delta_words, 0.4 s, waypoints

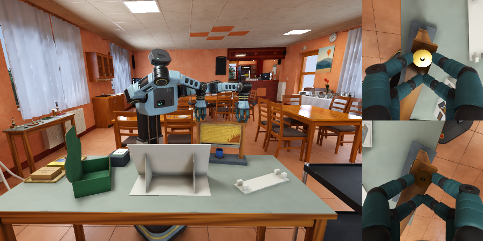R 130 287 1205, 0 100 0, -25 0 97, 20, tips 18 -18 130, 19 19 131, -19 5 127, -19 -5 127. L 400 288 1142, -1 100 0, 9 0 -100, 20, tips 19 18 130, 19 -19 131, -19 -4 126, -19 6 126. Base. Camera 590, 0 24 97, 100 2 0

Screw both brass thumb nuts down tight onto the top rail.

R left 1 near 2 cw 8 close 15t501524489i500463479m500477485r500523485 L up 1 away 5 cw 14 close 15t500474488i500536479m500521486r500479486 B500500500
